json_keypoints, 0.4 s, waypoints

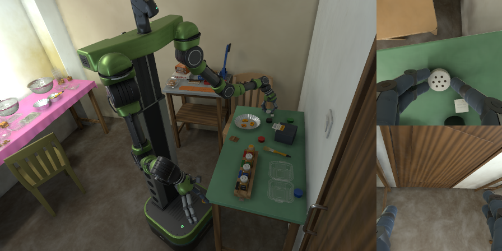R 525 -298 241, 69 -13 -72, 27 -87 41, 126, tips 0 -75 146, 12 74 147, -12 74 147. L 325 769 22, -1 0 -100, 99 11 -1, 30, tips 0 25 145, 12 -22 146, -12 -22 146. Base. Camera 918 -687 1091, -57 56 -61, 76 64 -11
{"right": {"points": [442.3, -282.7, 327.5, 504.7, -234.4, 211.3, 544.4, -361.4, 271.7], "thumb": [0.0, -74.8, 145.6], "index": [11.5, 73.7, 146.7], "middle": [-11.5, 73.7, 146.7]}, "left": {"points": [326.3, 769.1, 141.7, 350.3, 772.2, 21.5, 300.4, 766.6, 21.9], "thumb": [0.0, 25.5, 145.3], "index": [11.5, -21.9, 146.2], "middle": [-11.5, -21.9, 146.5]}, "base": [0.0, 0.0, 0.000]}

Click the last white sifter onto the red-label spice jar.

{"right": {"points": [442.2, -283.3, 327.5, 504.7, -234.9, 211.4, 544.3, -362.0, 271.6], "index": [11.5, 73.6, 146.8], "middle": [-11.5, 73.6, 146.8]}, "left": {"points": [340.7, 703.2, 187.2, 363.2, 704.8, 67.1, 316.4, 702.5, 67.4], "thumb": [0.0, 23.5, 144.9], "index": [11.5, -21.1, 145.8], "middle": [-11.5, -20.9, 146.0]}, "base": [-0.1, 0.0, 0.000]}
